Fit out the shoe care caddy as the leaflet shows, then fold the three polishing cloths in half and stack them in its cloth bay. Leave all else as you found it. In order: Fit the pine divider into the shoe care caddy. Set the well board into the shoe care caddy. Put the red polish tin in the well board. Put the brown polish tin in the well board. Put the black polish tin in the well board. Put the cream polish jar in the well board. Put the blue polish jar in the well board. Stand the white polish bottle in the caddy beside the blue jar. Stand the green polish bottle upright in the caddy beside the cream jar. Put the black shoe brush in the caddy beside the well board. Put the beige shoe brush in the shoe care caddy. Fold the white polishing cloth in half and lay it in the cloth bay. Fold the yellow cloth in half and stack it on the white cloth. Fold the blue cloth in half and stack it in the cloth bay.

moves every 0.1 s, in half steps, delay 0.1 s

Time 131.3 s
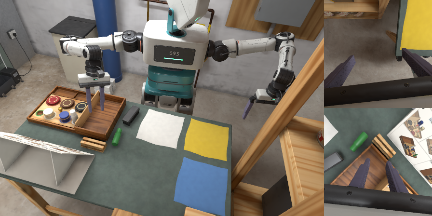C547 R438686412498594465408484463043e393648489 L635691415500600500400500509128e664623484

R538510484487526489500
R540508484486526491500
R540508484486524491500
R538510484486524491500
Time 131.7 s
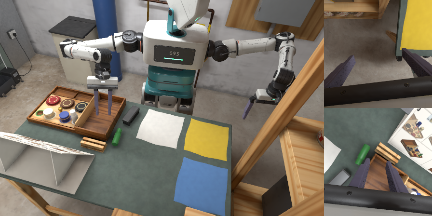C547 R447688408497590456402488483043e394650485 L635691415500600500400500509128e664623484

R536510483487524489500e510510472
R533510484487524489500e509508474
R528510487486524491500
R523516489486524491500
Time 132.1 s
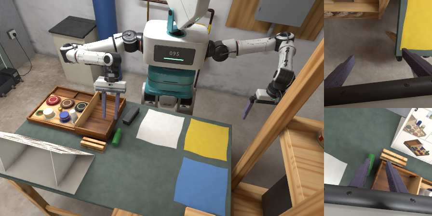C547 R455690405494585448400495503043e396653478 L635691415500600500400500509128e664623484

R523528489490518492500
R523540489495510496500
R516550491
R506558494
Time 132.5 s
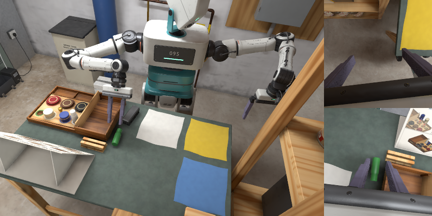C547 R460697402492582444401500514043e399658473 L635691415500600500400500509128e664623484

R503556497
R501548498
R499536497
R499524497
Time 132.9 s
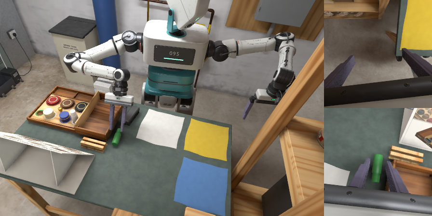C547 R460709401492582444401500514043e400663474 L635691415500600500400500509128e664623484

R500512500
R500504500
hold
hold
R500506500
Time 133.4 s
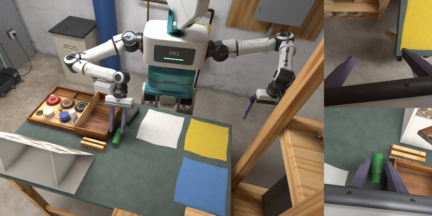C547 R460711401492582443401500514043e400664475 L635691415500600500400500509128e664623484

R500514500
R499524502
R500528500
R500530500
